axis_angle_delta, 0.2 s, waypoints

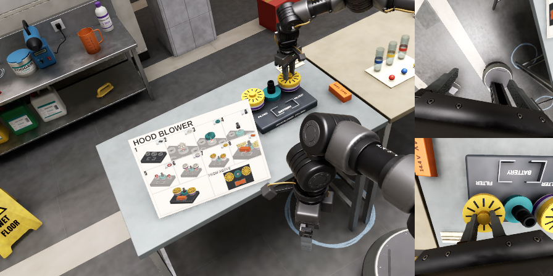R 652 -419 110, 1 0 -100, 53 85 0, 26. L 479 366 318, 0 0 -100, 0 -100 0, 110. Base. Camera 431 816 1100, 33 -62 -71, -94 -29 -19

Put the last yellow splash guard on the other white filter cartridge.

right position: -0.1 0.0 -0.1; rotation: 0.25 0.97 0.01 0.5; gripper: 4.2
left position: 0.1 -0.1 0.0; rotation: 0.54 0.83 -0.14 0.1
base: 0.0 0.0 0.0
